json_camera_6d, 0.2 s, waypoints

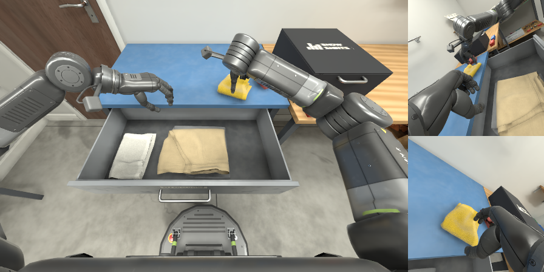R 133 -217 556, 8 40 91, 40 -85 34, 67, tips 15 6 124, 24 88 125, 6 88 125, -10 40 66, -21 39 60. L -135 -102 451, 28 40 87, -85 52 3, 31, tips 15 -24 124, 21 -69 125, 4 -70 125, -12 -71 121, -28 -72 109. Base. Head 0 48. Camera 598, 0 -54 -84
{"right": {"position": [0.133, -0.217, 0.556], "rotation": [-0.915, -0.338, 0.222, 0.397, -0.853, 0.337], "gripper": 0.067, "thumb": [0.015, 0.006, 0.124], "index": [0.024, 0.088, 0.125], "middle": [0.006, 0.088, 0.125], "ring": [-0.010, 0.040, 0.066], "little": [-0.021, 0.039, 0.060]}, "left": {"position": [-0.135, -0.102, 0.451], "rotation": [0.442, 0.752, -0.489, -0.853, 0.521, 0.030], "gripper": 0.031, "thumb": [0.015, -0.024, 0.124], "index": [0.021, -0.069, 0.125], "middle": [0.004, -0.070, 0.125], "ring": [-0.012, -0.071, 0.121], "little": [-0.028, -0.072, 0.109]}, "base": [0.000, 0.000, 0.000], "head": [-0.002, 0.838]}

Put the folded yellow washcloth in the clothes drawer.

{"right": {"position": [0.131, -0.215, 0.560], "rotation": [-0.913, -0.344, 0.220, 0.403, -0.844, 0.353], "gripper": 0.063, "thumb": [0.015, 0.009, 0.124], "index": [0.024, 0.086, 0.125], "middle": [0.006, 0.086, 0.125], "ring": [-0.010, 0.041, 0.066], "little": [-0.021, 0.039, 0.059]}, "left": {"position": [-0.135, -0.102, 0.452], "rotation": [0.443, 0.751, -0.489, -0.853, 0.521, 0.029], "gripper": 0.031, "thumb": [0.015, -0.023, 0.124], "index": [0.021, -0.069, 0.125], "middle": [0.004, -0.070, 0.125], "ring": [-0.012, -0.071, 0.121], "little": [-0.028, -0.073, 0.109]}, "base": [0.000, 0.000, 0.000], "head": [-0.002, 0.838]}
